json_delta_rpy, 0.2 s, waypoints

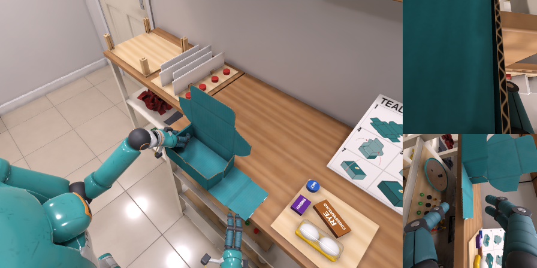R 476 -257 895, 74 64 -18, 22 2 98, 67, tips 0 -48 146, 12 36 147, -12 36 147. L 602 107 906, 77 3 -64, -5 100 -1, 5, tips 0 17 145, 12 -6 146, -12 -6 147. Base. Camera 247 -405 1646, 43 49 -76, 72 -69 -4

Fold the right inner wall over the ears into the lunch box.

{"right": {"position": {"x": 1.7, "y": -9.2, "z": -15.8}, "rotation": {"roll": -1.1, "pitch": -9.0, "yaw": -6.7}, "grip": 0.43, "thumb": {"thumb_x": 0.0, "thumb_y": 9.1, "thumb_z": 0.0}, "index": {"index_x": 0.0, "index_y": -5.0, "index_z": 0.0}, "middle": {"middle_x": 0.0, "middle_y": -5.0, "middle_z": 0.0}}, "left": {"position": {"x": -0.2, "y": 0.1, "z": 0.4}, "rotation": {"roll": 0.0, "pitch": 0.0, "yaw": 0.1}, "grip": 0.00, "thumb": {"thumb_x": 0.0, "thumb_y": -7.3, "thumb_z": -2.8}, "index": {"index_x": 0.0, "index_y": 3.4, "index_z": -1.3}, "middle": {"middle_x": 0.0, "middle_y": 8.0, "middle_z": -3.0}}, "base": {"forward": -0.2, "left": 0.0, "turn_left": 0.0}}
